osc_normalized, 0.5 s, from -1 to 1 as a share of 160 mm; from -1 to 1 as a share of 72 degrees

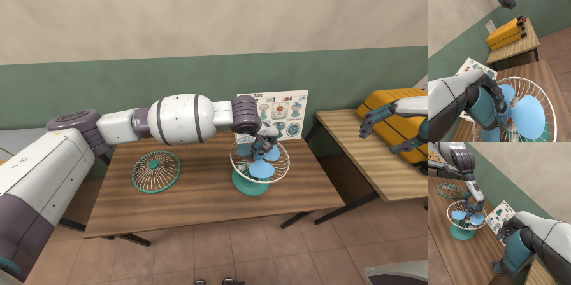R 425 -511 421, 0 1 -100, 87 49 0, 54, tips 21 21 153, 34 95 155, 9 95 154. L 531 -220 256, -1 0 -100, -51 86 0, 34, tips 21 -31 153, 34 -85 154, 9 -85 154. Camera 169 -4 759, 64 -5 -77, -7 -100 0

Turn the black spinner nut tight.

[-0.001, 0.000, 0.000, 0.000, 0.000, 0.000, 0.09, 0.000, 0.000, 0.000, 0.000, 0.000, 0.000, 0.000, 0.000, 0.000, -0.006, 0.000, -0.005, -0.001, -0.002, 0.467, 0.44, 0.000, 0.000, 0.000, 0.000, 0.000, 0.000, 0.000, 0.000, 0.000]
